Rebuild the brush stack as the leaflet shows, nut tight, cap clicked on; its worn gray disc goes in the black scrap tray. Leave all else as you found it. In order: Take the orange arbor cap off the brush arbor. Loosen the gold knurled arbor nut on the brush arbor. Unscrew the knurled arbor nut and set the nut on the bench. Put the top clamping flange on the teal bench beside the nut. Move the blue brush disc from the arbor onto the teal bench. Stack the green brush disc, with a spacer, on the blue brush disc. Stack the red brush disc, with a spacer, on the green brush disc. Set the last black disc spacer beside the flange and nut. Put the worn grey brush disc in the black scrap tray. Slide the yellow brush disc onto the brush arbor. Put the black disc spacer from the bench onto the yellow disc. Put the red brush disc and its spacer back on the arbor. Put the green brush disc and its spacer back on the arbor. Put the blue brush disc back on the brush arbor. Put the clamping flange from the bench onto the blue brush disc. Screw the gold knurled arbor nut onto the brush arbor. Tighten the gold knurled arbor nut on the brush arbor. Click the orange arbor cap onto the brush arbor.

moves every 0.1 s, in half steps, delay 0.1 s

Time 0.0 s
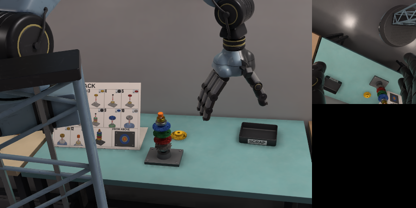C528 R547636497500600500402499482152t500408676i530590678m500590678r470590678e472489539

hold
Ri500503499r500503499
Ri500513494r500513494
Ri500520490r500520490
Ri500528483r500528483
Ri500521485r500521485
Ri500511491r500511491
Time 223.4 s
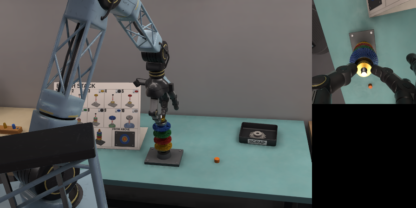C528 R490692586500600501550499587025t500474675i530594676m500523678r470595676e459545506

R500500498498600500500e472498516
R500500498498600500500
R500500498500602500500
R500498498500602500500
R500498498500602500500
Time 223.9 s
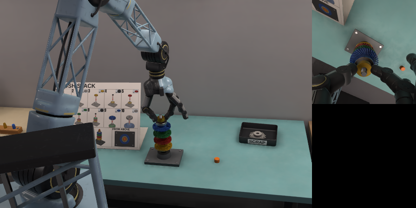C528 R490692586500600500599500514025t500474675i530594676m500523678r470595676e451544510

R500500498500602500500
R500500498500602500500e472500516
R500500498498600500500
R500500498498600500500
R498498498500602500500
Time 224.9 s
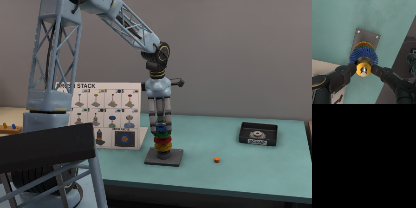C528 R491692586500600500493500400029t500472676i530594676m500524678r470595676e436545520

Rt500499500
Rt500497500i500502499m500503500r500502499
Rt500492500i500511495m500507500r500511494
Rt500492500i500516491m500508500r500518490
Rt500495500i500520488m500505500r500519488
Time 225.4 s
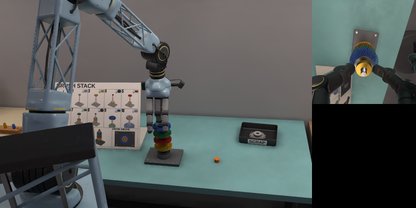C528 R491692586500600500487500401038t500468676i530601673m500529678r470601673e434546520

Rt500499500i500518488r500517488
R498500500500486500500i500514490r500512491
R500500500500448500500i500508494r500508494
R500500500500414500500r500504496
R500500500500400500500i500502498
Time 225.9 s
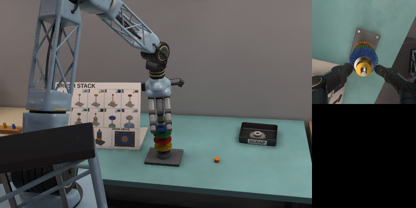C528 R491692586500600500510500401045t500465676i530624658m500533678r470623658e435545520

R500498500500398500500r500501499e535496479
R500498500500398500500
R500498500500398500500
R498500500500400500500
R498500500500400500500e533498479
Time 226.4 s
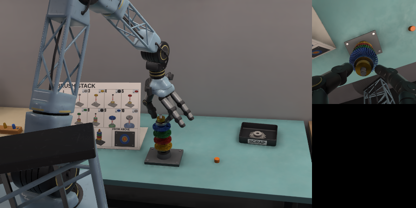C528 R491692586500600500585500447044t500465676i530625657m500533678r470625657e443544515

R500500498500400500500
R502500498500398500500
R500500500500398502500
R500500500500400502500
R500500500500400500500
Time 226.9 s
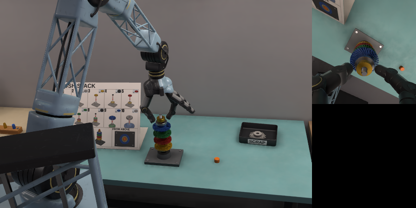C528 R490692586500600500594500534044t500465676i530625657m500533678r470624657e451544510

R500500500500400500500e536502481
R498500500500398500500
R502500498500398500500
R500500498500400500500
R500500500500400500500
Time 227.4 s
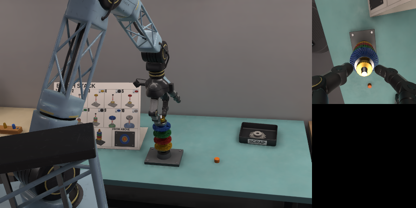C528 R490692586501600500531499595044t500465676i530625657m500533678r470624657e460545506

R500500500500400500500e541510480
R502500500498398500500
R500500498498398500500
R500500500500400502500
R500500500500400502500
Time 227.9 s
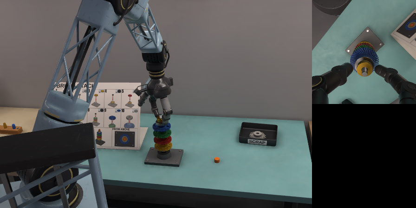C528 R490692586500600500445500583044t500465676i530625657m500533678r470624657e469547501

R502500500500400500500
R500500500500398500500e545516479
R498500500500398500500
R502500500500400500500
R500500500500400500500
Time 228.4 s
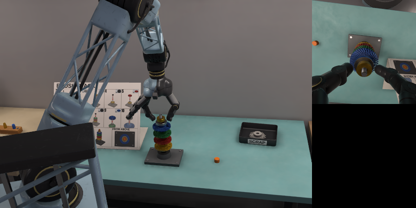C528 R491692586500600500400500508044t500465676i530625657m500533678r470624657e480551496

R498500500500398500500e551528476
R500500500500398500500
R500502500500400500500t500503500m500497500
R498500500500400500500t500505500m500495500
R498500500500400500500
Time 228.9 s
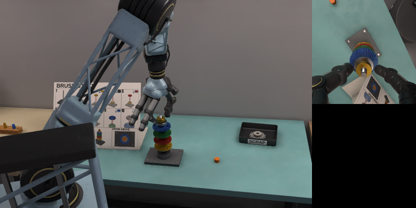C528 R490692586500600501432501427042t500466676i530625657m500532678r470624657e492557490

R502500500500400500500t500505500m500495500e554540480
R500502500500408500500t500505500m500495500
R500502500500442500500t500500501m500495500
R498500500t500499500m500495500
R498498500500498500500m500495500
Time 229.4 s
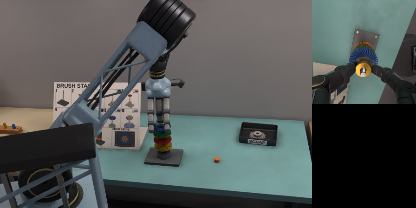C528 R491692586500600501496501400030t500471676i530625657m500524678r470624657e503566486

Rt500508498i500499501m500490497r500499501
R500500500t500521493i500494505m500472488r500494505
Rt500532487i500493506m500457476r500493506
Rt500533485i500492506m500453472r500492506
Rt500533485i500492506m500452472r500492506
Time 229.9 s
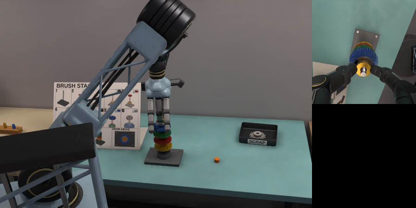C528 R490692586500600501496501400024t500474675i530619661m500522678r470619662e503566486

R500498500500522500500i500492506r500492506
R500498500500558500500i500492505r500492505
R500498500500582500500i500492505r500492505
R500498500500590500500i500492505r500492505
R500500500500584500500i500492505r500492505
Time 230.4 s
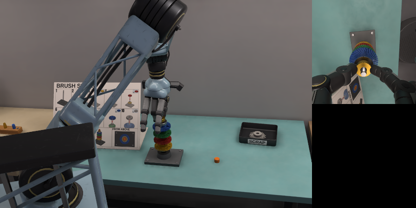C528 R490692586500600500456500410024t500474675i530607670m500522678r470607670e498562488

R500498500500570500500i500492505r500492505
R500498500500560500500i500492504r500494503e475484508
R500498500500558500500
R500498500500558500500
R500498500500558500500i500498501r500498500
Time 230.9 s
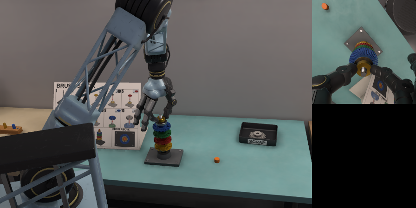C528 R490692586499600500413500451024t500475675i530596676m500522678r470597675e490556492

R500498500500558500500
R502498500500558500500r500498501
R500498500500558498500
R500498500500558498500
R500498500500556500500
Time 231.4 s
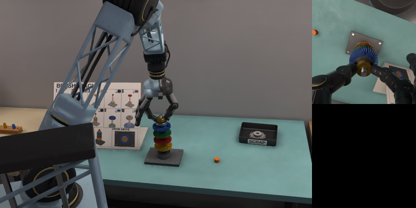C528 R490692586500600500400500501024t500475675i530595676m500522678r470595676e482552495

R500498498500556500500e481490507
R502498498500558500500
R502498498500558500500
R500498500500550500500
R500500500500480500500
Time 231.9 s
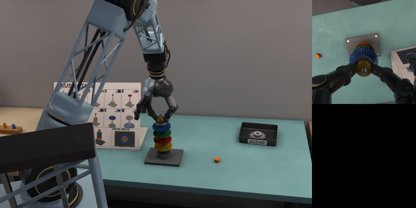C528 R490692586499600501412499548025t500474675i530595676m500523678r470595677e477550497

hold
hold
hold
hold
Rt500517494m500473489
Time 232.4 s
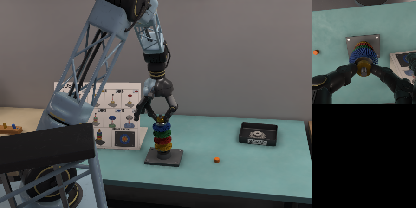C528 R490692586499600501407499536024t500475675i530595676m500523678r470595677e478550497

Rt500499500m500499500
Rm500500501
Rm500501500
Rt500500499
Rt500499500m500500499
Rt500495500i500502499m500504499r500502499
Rt500492500i500515492m500507499r500516492
Ri500517491r500520488
Rt500497500i500516490m500503500r500520487
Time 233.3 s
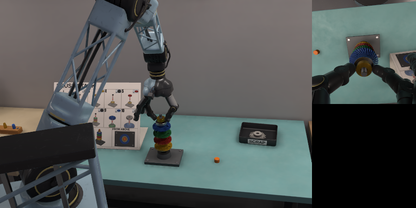C528 R490692586499600501407499536036t500469676i530599675m500529678r470600675e478550497

Ri500514490r500511491
Rt500501500i500512490r500510492
Ri500510492r500506495
hold
Rr500505496
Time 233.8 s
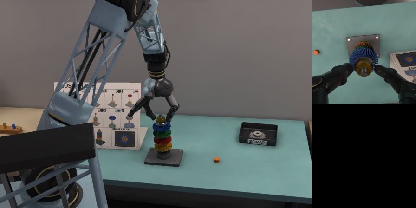C528 R490692586499600501407499536042t500466675i530622659m500532678r470618663e478550497

R500496498
R500476498r500505496
R500454500t500501500m500499500r500505496
R504442499t500504500m500496500
R512446498t500507498i500498502m500489497r500500499
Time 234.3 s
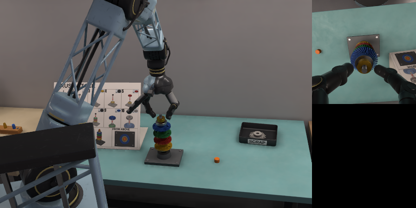C528 R490688586499600501407499536042t500466675i530625657m500532678r470623659e476548495

R541458490t500500501i500500499m500499500r500501499
R570470484t500500501m500500501e521502475
R596488480t500509498i500498501m500487497r500502498e537514478
R604506477t500501500i500503497m500501501r500504497e544522485
R604526477500500498500i500503497m500503501r500504496e549528491
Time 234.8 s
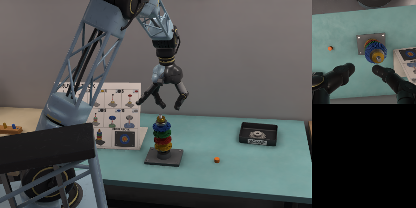C528 R503678583499600501407499536031t500471675i530620661m500525677r470621660e477547489

R600536479i500503497r500504497
R594552478
R590562481i500503497
R578574482
R568584484
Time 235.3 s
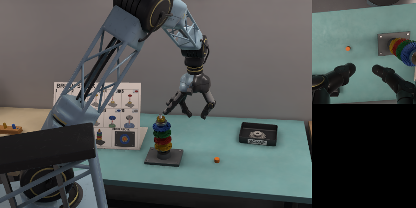C528 R528688578499600500407499536033t500471675i530616664m500527678r470624657e491556488

R555594488
R545598489
R531604493e546558524
R521604495i500506495e542558524
R512594498e532550526
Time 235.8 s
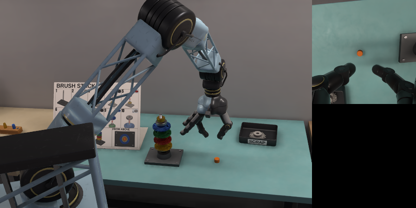C528 R542712575499600500407499536033t500470676i530616665m500527678r470624658e504570493

R504576499e522538523
R500548500i500505496e511524517
R500528498i500505496e506514511
R498510500i500505496e501504506
R498504500500500498500i500504496e500500502
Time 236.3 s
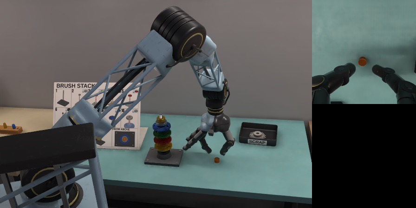C528 R544729574500600501407500536033t500470676i530621661m500527678r470624658e510580498

hold
hold
hold
R504518501
R508536501
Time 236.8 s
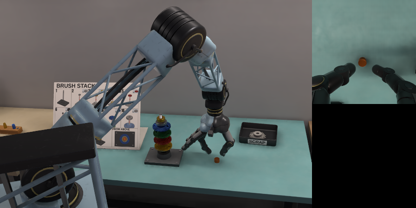C528 R544730574501600500407500536033t500470676i530624657m500527678r470624658e510580498

R506542501
R504530499t500501500m500498500
R500518500t500504500m500495500
R500510500
R500504500t500504500m500495500
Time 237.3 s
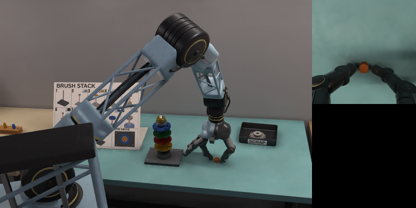C528 R545737574500600500407500536031t500471675i530624657m500526678r470624658e513585501

Rt500504500m500495500
R500500500t500504500m500495500
Rt500504500m500495500
Rt500499501m500499500
Rt500506498i500497503m500489496r500499501
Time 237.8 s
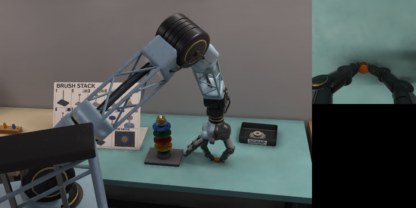C528 R545738574500600500407500536019t500477676i530624657m500519679r470624658e513585501

Rt500513495i500493506m500478490r500496504
R500490500t500519492i500493506m500472486r500492507
R500472500i500492506m500474488r500491507
R498444500i500492506m500474488r500492506
R494418501t500518493i500492506r500492506
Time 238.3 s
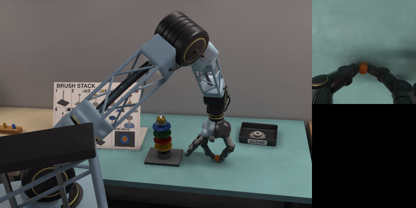C528 R545736574501600500407500536015t500478675i530617663m500517677r470617664e512584500

R488400502i500492505r500492505
R482392503i500492505r500493504
R473392506i500492505m500473488r500496502e461442469
R467394507i500492505r500495503e459444470
R459398508i500493504r500493504
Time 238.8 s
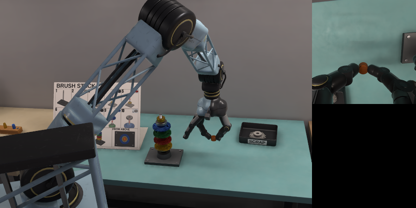C528 R541709575501600501407501536015t500478675i530604672m500517677r470605671e503569493

R449402512
R437410513
R428416517
R420426518
R410436519
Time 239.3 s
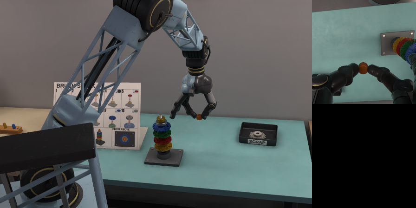C528 R526685578501600501407501536015t500478675i530598675m500517677r470599675e490555488

R404450520
R398462521e454470501
R394480524
R398498521
R414514519
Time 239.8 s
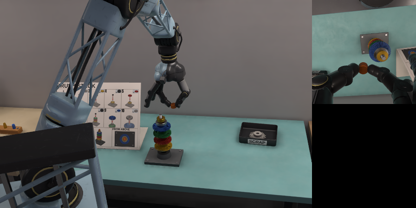C528 R501676584501600500407501536015t500478675i530598675m500517677r470599675e476546488

R443526512
R470530504
R490526501
R498514500
hold
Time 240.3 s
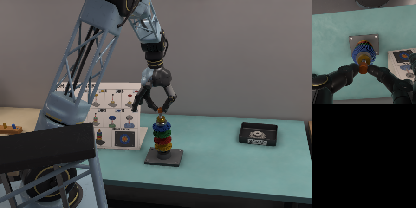C528 R490682586501600500407501536015t500478675i530598675m500517677r470599675e473546493

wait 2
R498500500
R498504500
R498508502
R498510502
R500510500
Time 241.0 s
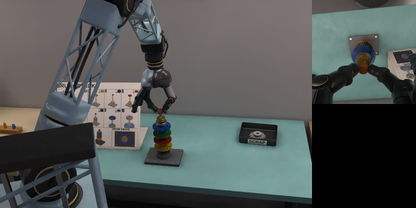C528 R490682586501600500407501536015t500478675i530598675m500517677r470599675e473546494

R500510500
R500510500
R500510500
R500508500
R500504500
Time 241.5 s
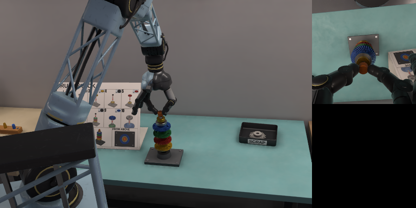C528 R490685586501600500407501536015t500478675i530598675m500517677r470599675e474547495

hold
hold
R500502500t500520492i500499500m500470485r500499500
R500506500t500522491m500468484
R500508500i500498500m500467483r500498500
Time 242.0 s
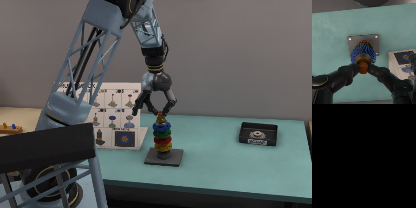C528 R490686586501600500407501536015t500478675i530598675m500517677r470598675e474547495

R500508500i500497501r500497501
R500510500
R500512500
R500512500
hold
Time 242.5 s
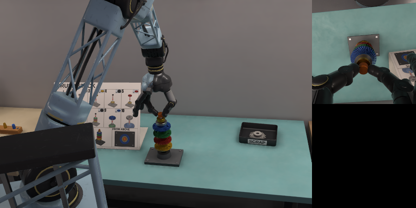C528 R490687586501600500407501536015t500479675i530595676m500517677r470595676e475548495

R500506500
R500500500
R500498500
R500496500
R500494500
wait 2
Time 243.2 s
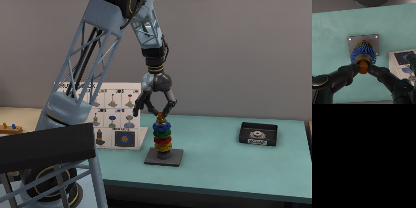C528 R490686586500600500407500536015t500478675i530595676m500517677r470595676e474547495

R500500500
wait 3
Rt500519492m500472487
Rt500508497m500488495
Rt500499500m500499500
Rm500501500
Rt500499500
hold
Rt500498500m500501500
Rt500495500i500507497m500506500r500507497
Rt500494500i500518490m500508500r500516491
Rt500496500i500520489m500506500r500517490
Rt500499500i500518488m500502500r500516490
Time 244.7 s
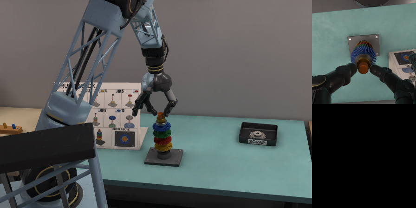C528 R490686586501600500407501536028t500473675i530602673m500524678r470602673e474547495

Rt500501500i500513490r500514490
Ri500505495r500511491
Ri500505496r500507494
Ri500505496
Rr500502498
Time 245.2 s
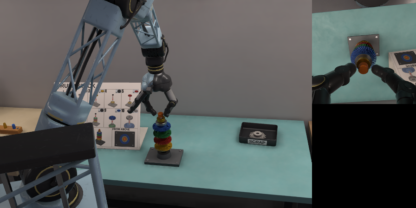C528 R490686586501600500407501536031t500472675i530617663m500526678r470622659e474547495

R500490498t500496500i500505496m500504500
R498468498t500493500m500507500
R497444496t500490500m500510500
R499428490t500489500i500503497m500511500
R497426482t500488500m500511500
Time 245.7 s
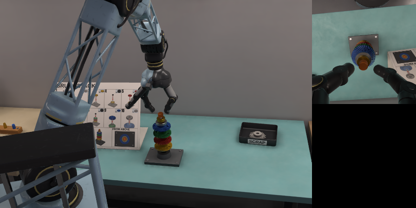C528 R490681586501600500407501536042t500466676i530622659m500532678r470624657e472545493

R496436472t500488500m500511500
R493454469t500487500m500512500
R494474475t500487500m500512500
R498488484t500487500m500512500
Rt500490500m500509500
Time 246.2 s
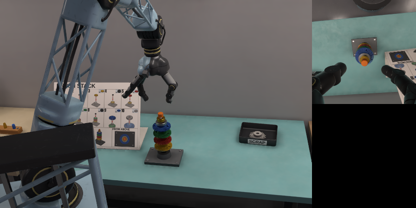C528 R489667580501600501407501536077t500449676i530622659m500549678r470624657e463538484

R500498498
hold
hold
hold
hold
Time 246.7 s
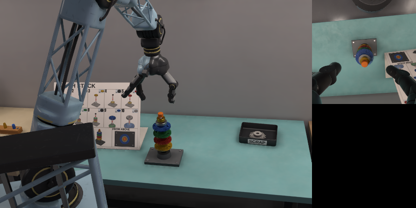C528 R488666579501600500407501536095t500440676i530622659m500558678r470624657e462538483

hold
hold
hold
hold
hold
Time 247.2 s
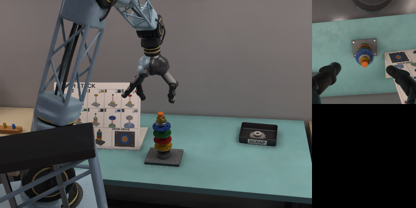C528 R488666579501600500407501536095t500440676i530622659m500558678r470624657e462538483

hold
hold
hold
hold
hold
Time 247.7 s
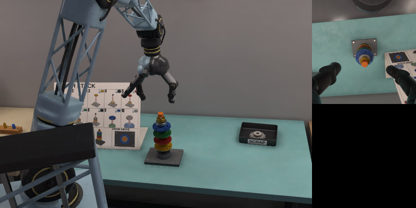C528 R488666579501600500407501536095t500440676i530622659m500558678r470624657e462538483

done
